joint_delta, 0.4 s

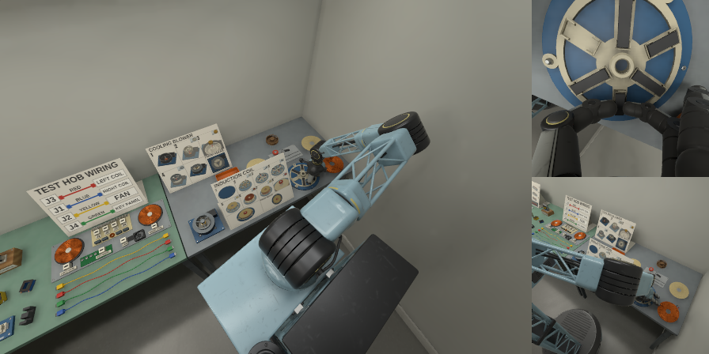R joints 91 84 39 94 90 -38 -107, 372 -577 24, 2 -6 -100, 32 -95 7, 8, tips 0 -17 158, 30 113 167, 0 14 160, -30 113 167. Torso joints 852. Base. Camera -6 154 1132, 43 -38 -82, -67 -75 0

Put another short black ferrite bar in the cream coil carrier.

R497502500498499500502496t500502499i500505495m500498499r500505495 B500500500
